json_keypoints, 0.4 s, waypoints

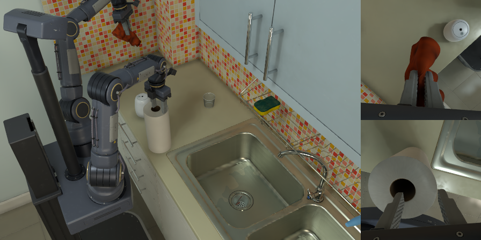R 383 15 256, -1 0 -100, 34 -94 0, 50. L 437 459 384, 12 -11 -99, -75 -66 -2, 9. Base. Camera -69 -1154 1339, 31 66 -68, 89 -46 -4
{"right": {"points": [384.5, 14.9, 376.3, 371.2, 47.3, 256.4, 395.1, -18.1, 256.3]}, "left": {"points": [423.2, 472.5, 502.5, 426.5, 449.8, 383.8, 448.3, 469.0, 384.3]}, "base": [0.0, 0.0, 0.000]}

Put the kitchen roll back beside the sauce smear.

{"right": {"points": [392.1, 8.1, 327.1, 377.6, 40.4, 207.3, 401.5, -25.0, 207.0]}, "left": {"points": [422.9, 472.5, 502.6, 427.8, 451.2, 384.0, 446.6, 467.9, 384.4]}, "base": [0.1, 0.1, 0.000]}
